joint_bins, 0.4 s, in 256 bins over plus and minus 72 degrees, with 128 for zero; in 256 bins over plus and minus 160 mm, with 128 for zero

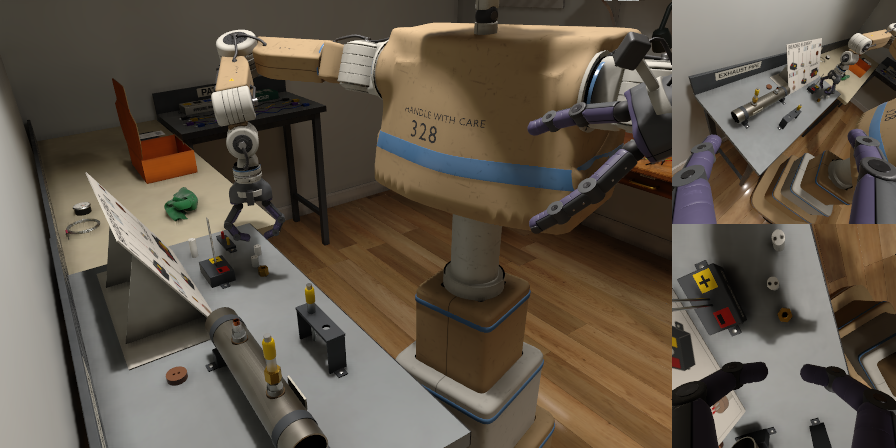R joints 110 69 -128 127 -70 -6 2, 266 -399 114, 0 1 -100, -79 61 0, 29, tips 0 -23 130, 0 23 131. L joints 103 77 -62 111 -71 48 -168, 347 271 456, 21 -80 -56, -81 -46 36, 126, tips 0 75 146, 0 -74 147. Torso joints 602. Base. Camera 858 495 660, -61 -65 -44, -71 70 -6

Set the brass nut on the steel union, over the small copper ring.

100 139 137 119 140 114 70 59 128 128 128 128 128 128 130 128 126 128 129 128 128 255 128 128 128 128 128 128 128 128 128 128
